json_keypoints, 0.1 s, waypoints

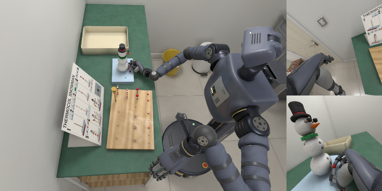R 552 -453 40, 88 -15 -44, -1 -96 29, 3, tips 17 33 105, 18 59 108, 7 44 65, -10 42 58, -22 41 52. L 462 316 350, 0 0 -100, -92 -38 0, 96, tips 15 12 123, 21 -106 124, 4 -106 125, -13 -107 122, -28 -104 102. Base. Camera 619 469 1090, -12 -53 -84, -99 11 7
{"right": {"points": [445.8, -435.6, 93.3, 552.1, -441.9, 36.6, 551.8, -464.3, 43.5], "thumb": [16.8, 32.9, 105.3], "index": [18.1, 58.6, 108.5], "middle": [6.9, 44.0, 64.5], "ring": [-9.8, 42.0, 57.7], "little": [-21.9, 40.8, 52.4]}, "left": {"points": [461.7, 315.9, 469.6, 408.0, 293.4, 349.8, 515.2, 337.6, 349.5], "thumb": [15.1, 12.0, 123.1], "index": [21.1, -105.7, 124.2], "middle": [4.0, -106.2, 125.3], "ring": [-12.5, -106.9, 121.5], "little": [-28.1, -104.4, 102.2]}, "base": [0.0, 0.0, 0.000]}

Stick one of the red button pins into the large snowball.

{"right": {"points": [447.2, -434.8, 92.1, 553.3, -435.7, 33.3, 552.8, -470.0, 43.9], "thumb": [16.8, 23.4, 105.8], "index": [17.2, 68.6, 107.4], "middle": [6.9, 43.5, 68.5], "ring": [-9.8, 41.5, 60.7], "little": [-21.9, 40.8, 54.9]}, "left": {"points": [461.9, 316.0, 469.4, 408.1, 293.5, 349.6, 515.4, 337.6, 349.3]}, "base": [-0.4, 0.0, 0.000]}
